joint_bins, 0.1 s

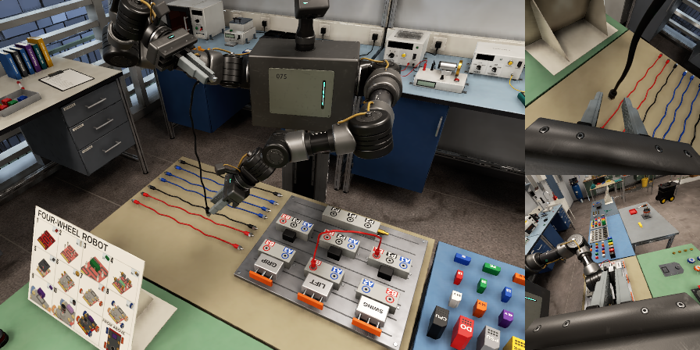R joints 122 45 -72 91 -62 39 97, 532 -156 623, 24 83 -50, 96 -28 0, 11. L joints 94 -1 -104 92 -33 -9 -75, 508 -200 199, 17 -68 -71, -97 -24 0, 35. Torso joints 812. Base. Camera 1236 155 940, -75 -21 -62, -23 97 -4

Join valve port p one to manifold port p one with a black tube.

128 128 128 128 128 128 128 0 126 125 127 123 129 129 126 65 128 128 128 128
